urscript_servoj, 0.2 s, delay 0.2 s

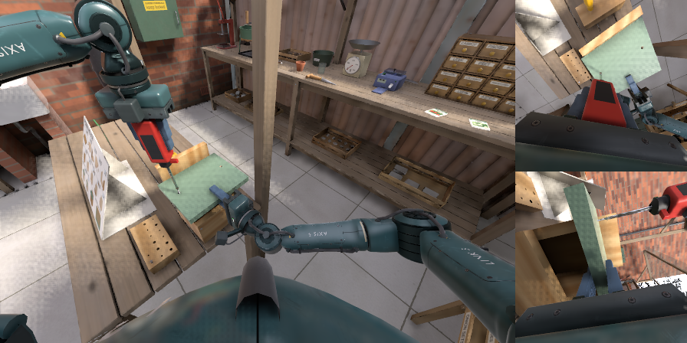R joints 52 20 -98 99 -54 -41 18, 458 123 211, 68 73 0, -1 1 100, 18. L joints 111 49 -96 101 -75 97 -126, 451 223 388, 1 0 -100, 2 -100 0, 42. Torso joints 479. Base. Head 0 44. Camera 110 -1 631, 72 0 -69, 0 -100 0
servoj([0.9120, 0.3493, -1.7119, 1.7355, -0.9387, -0.7200, 0.3175]) # right
rq_move(214) # right
servoj([1.9411, 0.8481, -1.6715, 1.7643, -1.3042, 1.6940, -2.1976]) # left
rq_move(158) # left
set_torso([0.479])
set_base([0.000, 0.000, 0.0000])
set_head([0.0003, 0.7684])

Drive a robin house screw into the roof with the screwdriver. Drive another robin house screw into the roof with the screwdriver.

servoj([0.9196, 0.3469, -1.7149, 1.7344, -0.9224, -0.7172, 0.3028]) # right
rq_move(254) # right
servoj([1.9256, 0.8513, -1.6803, 1.7664, -1.3077, 1.6827, -2.2066]) # left
rq_move(181) # left
